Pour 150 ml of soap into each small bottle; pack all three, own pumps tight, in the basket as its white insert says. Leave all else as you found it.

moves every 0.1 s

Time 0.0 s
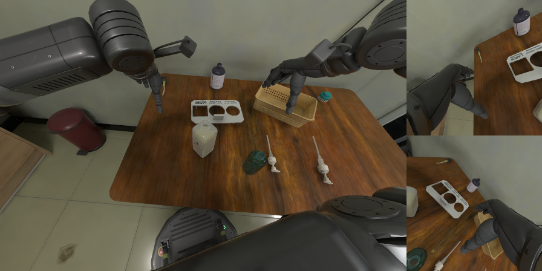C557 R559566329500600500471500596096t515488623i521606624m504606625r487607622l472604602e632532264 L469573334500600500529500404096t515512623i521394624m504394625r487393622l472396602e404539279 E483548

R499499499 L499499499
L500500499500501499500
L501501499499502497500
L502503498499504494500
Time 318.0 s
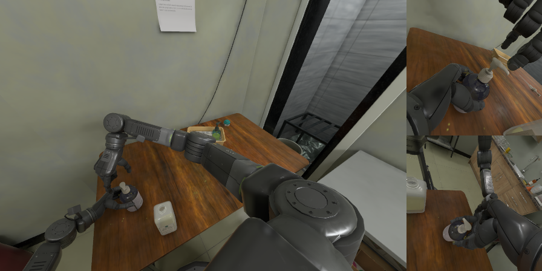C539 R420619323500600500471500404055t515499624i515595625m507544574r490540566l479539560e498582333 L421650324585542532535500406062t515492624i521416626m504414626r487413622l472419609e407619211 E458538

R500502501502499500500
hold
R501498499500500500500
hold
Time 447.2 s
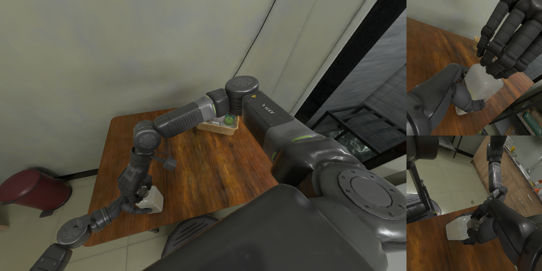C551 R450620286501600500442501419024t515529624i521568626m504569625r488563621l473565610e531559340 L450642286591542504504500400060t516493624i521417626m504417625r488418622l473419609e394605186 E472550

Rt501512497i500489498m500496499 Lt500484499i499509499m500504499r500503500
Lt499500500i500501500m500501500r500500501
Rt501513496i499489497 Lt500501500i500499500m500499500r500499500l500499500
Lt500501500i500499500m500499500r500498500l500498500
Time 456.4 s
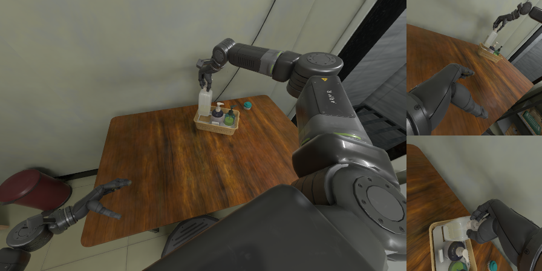C551 R505596412502600499443502582026t515526625i521565626m504567626r488560621l473562610e574543338 L428632285591542504504500400096t515513623i521398625m504394625r488393622l472396602e387596183 E472550

Rt500503499
hold
Rt500505499m500498499
Rt501510498i500496499
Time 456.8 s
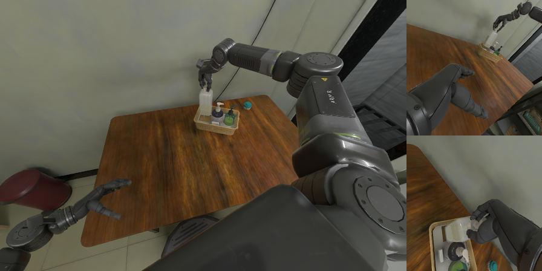C551 R505597412503600499443502582026t515526624i521565626m504567626r488560621l473562610e574543338 L428632285591542504504500400096t515513623i521398625m504394625r488393622l472396602e387596183 E472550

Rt501514497i499494499m500497499
Rt501514497
Ri499493498m501496499
Rt500508498i500493498m501497499
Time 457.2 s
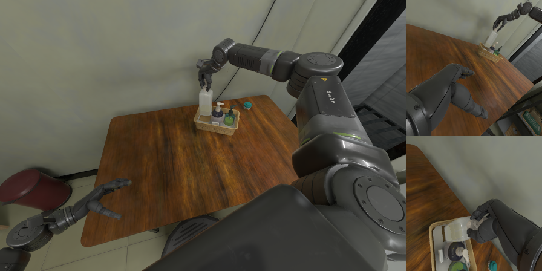C551 R505596412502600499443502582024t515528624i521566626m504568626r488560621l473562610e574543338 L428632285591542504504500400096t515513623i521397625m504394625r488393622l472396602e387596183 E472550

Rt500506499i500494498
Rt500504499i500495499
Ri500496499m500498499
Rt500504499
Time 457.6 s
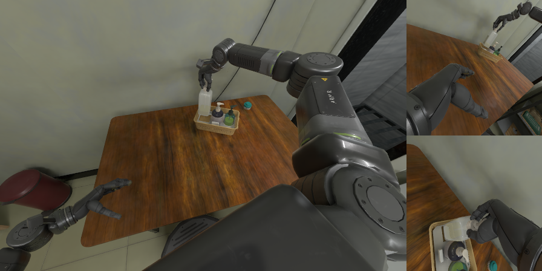C551 R505596412502600499443502582025t515526624i521565626m504568626r488560621l473562610e574543338 L428632285591542504504500400096t515513623i521397625m504394625r488393622l472396602e387596183 E472550

Rt500504499i500497499
R500499499t500503499
R500500499
R500504500t501506499
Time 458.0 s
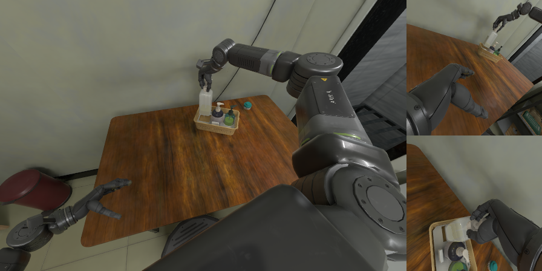C551 R505597412502600499443502582026t515525624i522565626m504567625r488560621l473562610e574543338 L428632285591542504504500400096t515513623i521397625m504394625r488393622l472396602e387596183 E472550

R500507500t501510498i499496499m500497499
R500511500501500499500t501515496i499494498m500496499
R499515500i499493498
R499517499t501512497
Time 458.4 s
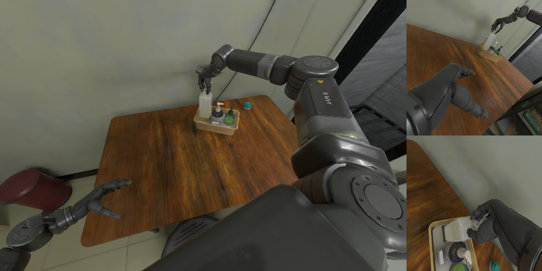C551 R504603412504600500443502582024t515528624i521565626m504568626r488560621l473562610e573545338 L428632285591542504504500400096t515513623i521397625m504394625r488393622l472396602e387596183 E472550

R500515499t501510498
R500510499t501509498i500494499e499500500
R500506499e499500500
R500501499t500508498i500495499m500497499
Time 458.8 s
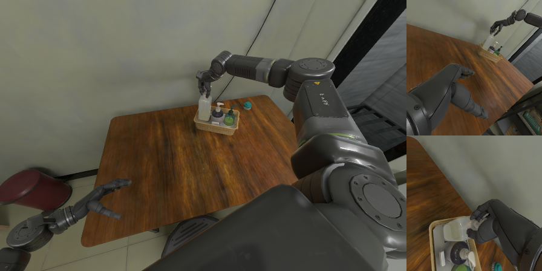C551 R504607412503600500443502582024t516527624i522565626m504568626r488560621l473562610e572546338 L428632285591542504504500400096t515513623i521397625m504394625r488393622l472396602e387597183 E472550

Rt500506499i499496499m500498499
R501499499t500504499
hold
Rt500503499i500497499
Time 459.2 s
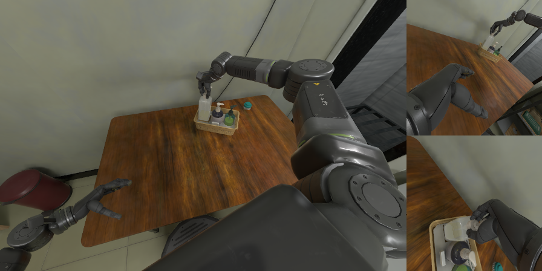C551 R504608412503600500443502582025t515526624i521565626m504567625r488560621l473562610e572547338 L428632285591542504504500400096t515513623i521397625m504394625r488393622l472396602e387597183 E472550

hold
Rt500506499i500497499
Rt500511498i500495499m500497500
Rt501516496i500493498m501496499
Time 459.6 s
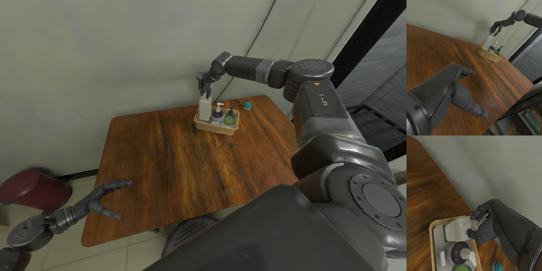C551 R504608412503600500443502582024t515527624i521565626m504568626r488560621l473562610e572547338 L428632285591542504504500400096t515513623i521396625m504394625r488393622l472396602e387597183 E472550

hold
Rt501511497
Rt500508499i499494499m500496499
Rt500506499i499495499m500497499
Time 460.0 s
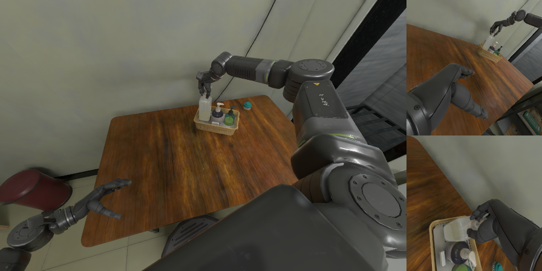C551 R505608412503600500443502582024t515528624i521565626m504568626r488560621l473562610e572547338 L428632285591542504504500400096t515513623i521396625m504394625r488393622l472396602e387597183 E472550

Rt500505499i499496499
Rt500504499
Rt500504499i500497499m500498499
Rt500504499
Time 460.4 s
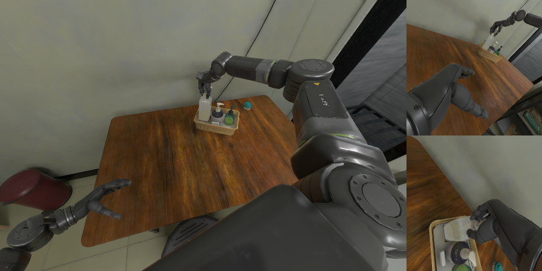C551 R505608412503600500443502582025t515526625i521565626m504568626r488560621l473562610e572547338 L428632285591542504504500400096t515513623i521396625m504394625r488393622l472396602e387597183 E472550

Rt500504499
Rt500503499
hold
Ri499498500
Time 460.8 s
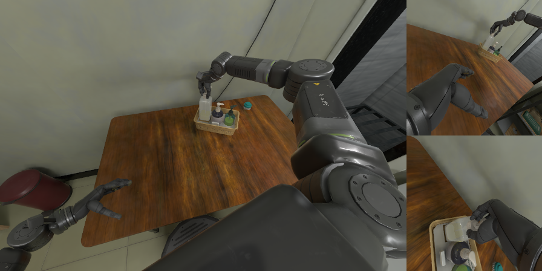C551 R505608412503600500443502582025t515526624i521564626m504567625r488560621l473562610e572547338 L428632285591542504504500400096t515513623i521396625m504394625r488393622l472396602e387597183 E472550

Rt501506499m500497499
R499499499501500499500t501510498i499496499
R499500498502500499500i500496499
R499502498502500499500t500506499m500498500
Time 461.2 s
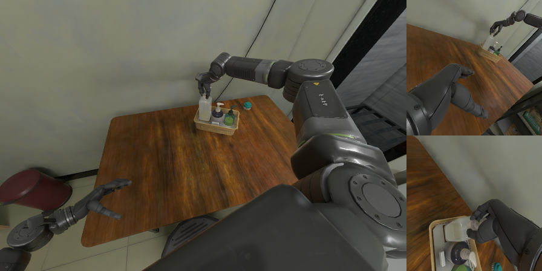C551 R504608412504600502443501582024t515527624i521565626m504568625r488560621l473562610e572547338 L428632285591542504504500400096t515513623i521396625m504394625r488393622l472396602e387597183 E472550

R500503498502500499500t500504499i500497499
R499505498502500499500
R499505499t500503499m500498499
R500505499
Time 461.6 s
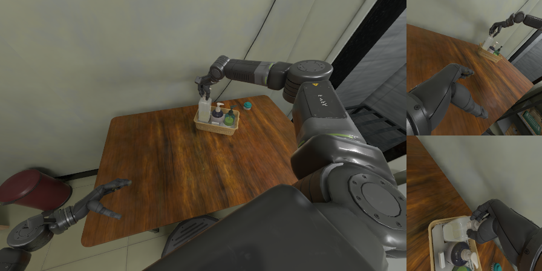C551 R504610412505600504443500582025t515526624i521565626m504568626r488560621l473562610e572547338 L428632285591542504504500400096t515513623i521396625m504394625r488393622l472396602e387597183 E472550

R501505499t500503500
Rt501507499m500497499
R501504499t501512498i500495499
Rt501513497m501496499
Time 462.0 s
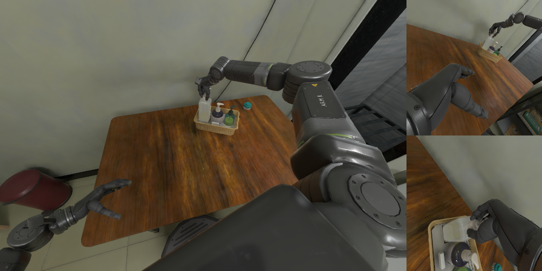C551 R504611413505600504443500582023t515528624i521565626m503568626r488560621l473562610e572548339 L428632285591542504504500400096t515513623i521396625m504394625r488393622l472396602e387597183 E472550

Rt501508498m501497499
Rt500505499i499496499
Rt500503499m500497499
Rt500502499i500497499
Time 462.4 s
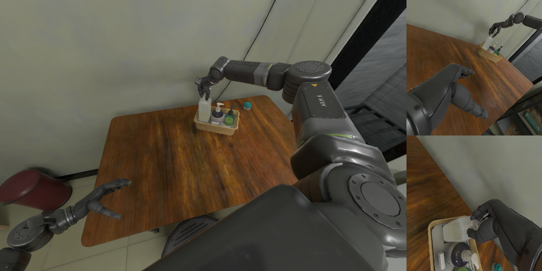C551 R504611413505600504443499582024t515528624i521565626m504568625r488560621l473562610e572548339 L428632285591542504504500400096t515513623i521396625m504394625r488393622l472396602e387597183 E472550

R501502498t500502500
R501500498t501505499m500496499
R502498498t501510498i500496499
R502496498t501514497i499494499m501495499
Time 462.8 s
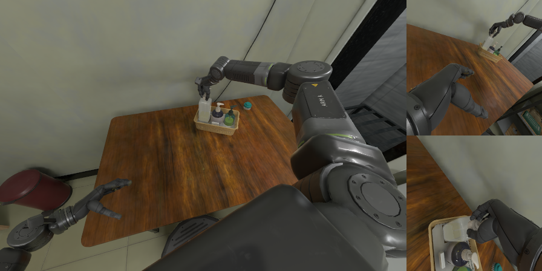C551 R504611412505600504443500582023t515528624i521564625m504568625r488560621l473562610e572548339 L428632285591542504504500400096t515513623i521396625m504394625r488393622l472396602e387597183 E472550

R502494498t501512497
R501493499500500499500t500509498i499495499m501496499
R500493499t500506498m500496499
R500494499t500504499i500496499m500497499
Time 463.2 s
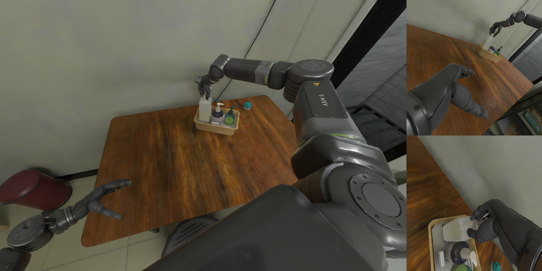C551 R504609412506600503443501582024t515528624i521564626m504568626r488560621l473562610e573547338 L428632285591542504504500400096t515513623i521396625m504394625r488393622l472396602e387597183 E472550

Rt500503499i500497499
hold
Rt500503499i500498499
Rt500503500
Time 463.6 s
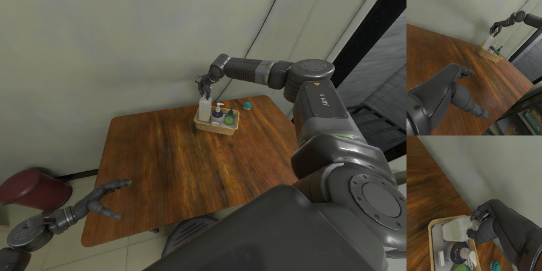C551 R504609412506600503443501582025t515526624i521564625m504568626r488560621l473562610e573547338 L428632285591542504504500400096t515513623i521396625m504394625r488393622l472396602e387597183 E472550

Rt500504499m500497499
Rt501509498i500497499m500496499
Rt501508498
hold
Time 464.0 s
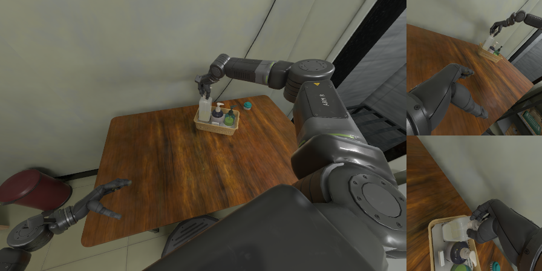C551 R504609412506600503443501582024t516527624i522564625m504568626r488560621l473562610e573547338 L428632285591542504504500400096t515513623i521396625m504394625r488393622l472396602e387597183 E472550

R500498499
Rt500508499
hold
Rt500507499
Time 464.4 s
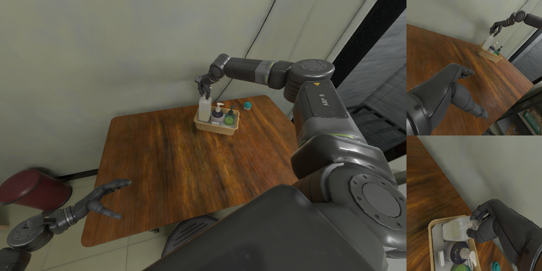C551 R504609412506600503443501582023t516528625i522564625m504568626r488560621l473562610e573547338 L428632285591542504504500400096t515513623i521396625m504394625r488393622l472396602e387597183 E472550

Rt500506498m500497499
Rt499504499i499498500
Rm500498499
Rt499503499
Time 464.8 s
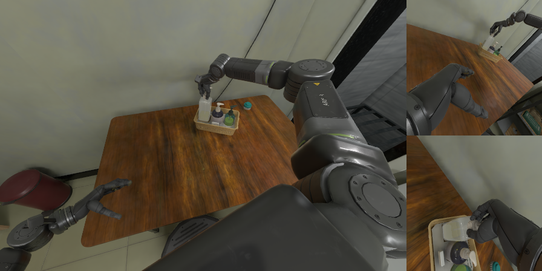C551 R504609412506600503443501582024t515527625i521564626m504568626r488560621l473562610e573547338 L428632285591542504504500400096t515513623i521396625m504394625r488393622l472396602e387597183 E472550

hold
Rt500503499
Rt500503500
Rt500504499m501497499
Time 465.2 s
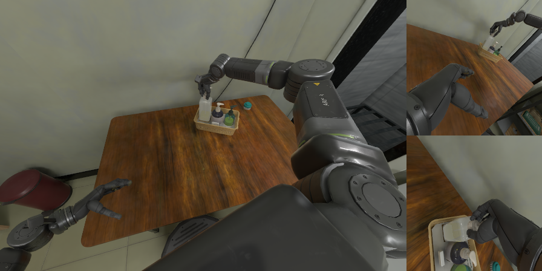C551 R504609412506600503443501582025t515526624i521564626m504568625r488560621l473562610e573547338 L428632285591542504504500400096t515513623i521396625m504394625r488393622l472396602e387597183 E472550

Rt500505499
R500498499499500500500t500504499m500498500
R500498499499499501500
R500498499499498501500t500503500
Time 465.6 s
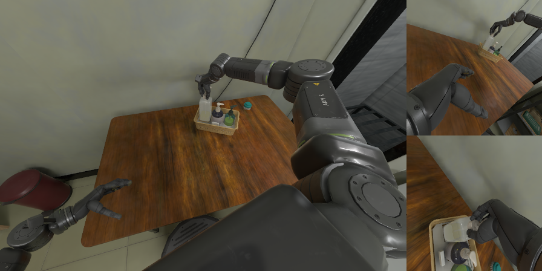C551 R504609412506600503443501582025t515526624i521564626m504568626r488560621l473562610e572547338 L428632285591542504504500400096t515513623i521396625m504394625r488393622l472396602e387597183 E472550

R500499499499498501500
R500500499498498501500
R499502499t500503499
R500503499i500499500
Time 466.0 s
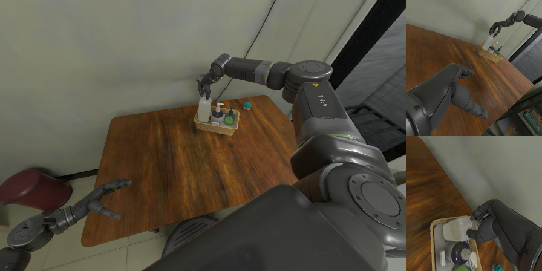C551 R504610412505600501441502581025t515526625i521564626m504568626r488560621l473562610e572548338 L428632285591542504504500400096t515513623i521396625m504394625r488393622l472396602e387597183 E472550

R500504499
R501504499
R500504499
R500504498t500502500
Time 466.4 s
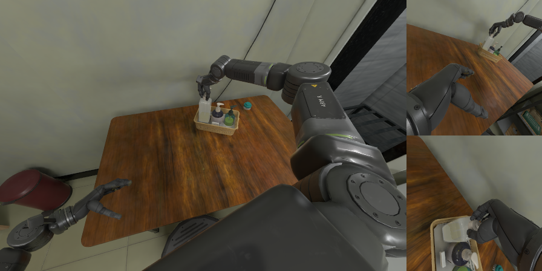C551 R504611412504600501441502581024t515527624i521564626m504568626r488560621l473562610e572548339 L428632285591542504504500400096t515513623i521396625m504394625r488393622l472396602e387597183 E472550

hold
hold
R501502499
hold
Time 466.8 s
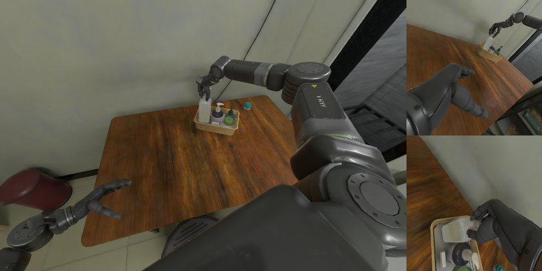C551 R504611412504600501441502581025t515526625i521564626m504568626r488560621l473562610e572549339 L428632285591542504504500400096t515513623i521396625m504394625r488393622l472396602e387597183 E472550

hold
hold
R501500499
R501499499
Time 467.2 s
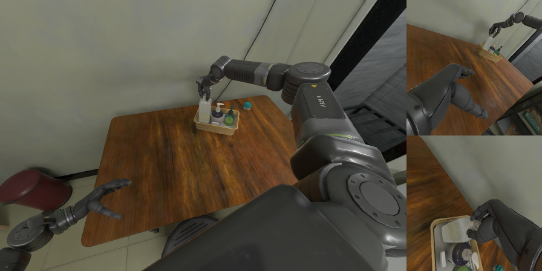C551 R504611412505600501441502581025t515526625i521564626m504568626r488560621l473562610e572549339 L428632285591542504504500400096t515513623i521396625m504394625r488393622l472396602e387597183 E472550

R501497499
R500494499500499500500
R500492499
R500491499
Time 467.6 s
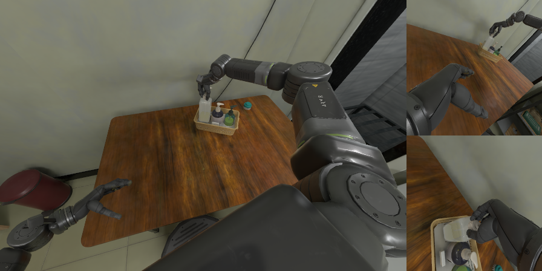C551 R504610411505600501440502580025t515526625i521564626m504568626r488560621l473562610e572548338 L428632285591542504504500400096t515513623i521396625m504394625r488393622l472396602e387597183 E472550

R501493499
R501495499
hold
R500497499
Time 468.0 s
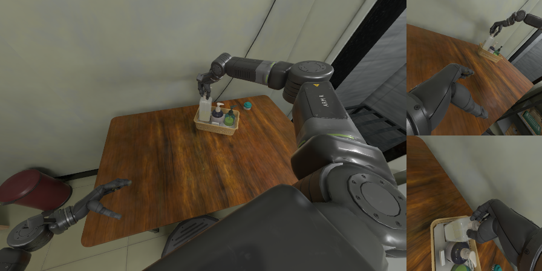C551 R504609411505600501440502580025t515526625i521564626m504568626r488560621l473562610e573548338 L428632285591542504504500400096t515513623i521396625m504394625r488393622l472396602e387597183 E472550

hold
hold
hold
hold
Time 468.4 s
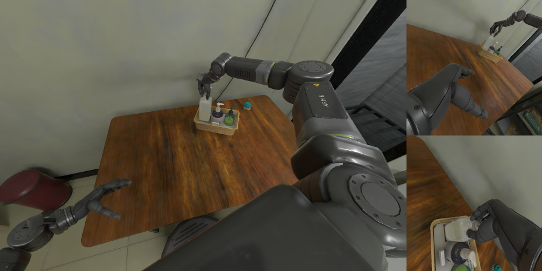C551 R504608411505600501440502580025t515526625i521564626m504568626r488560621l473562610e573548338 L428632285591542504504500400096t515513623i521396625m504394625r488393622l472396602e387597183 E472550

hold
hold
hold
hold
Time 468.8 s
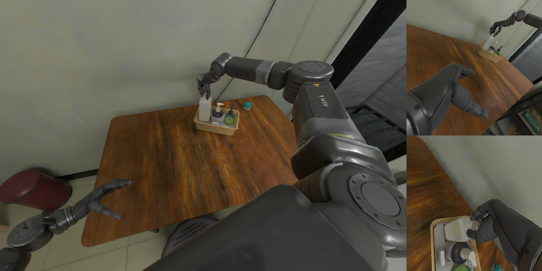C551 R504608411505600501440502580025t515526625i521564626m504568626r488560621l473562610e573548338 L428632285591542504504500400096t515513623i521396625m504394625r488393622l472396602e387597183 E472550

hold
hold
hold
hold
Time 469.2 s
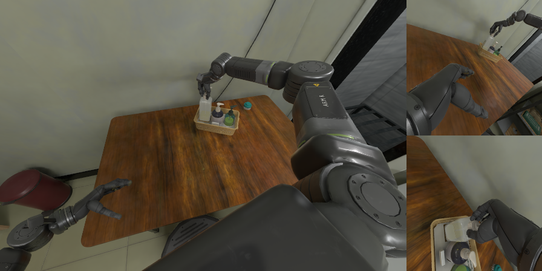C551 R504609411505600501440502580025t515526625i521564626m504568626r488560621l473562610e573548338 L428632285591542504504500400096t515513623i521396625m504394625r488393622l472396602e387597183 E472550

hold
hold
hold
R500498499500501499500e497495501
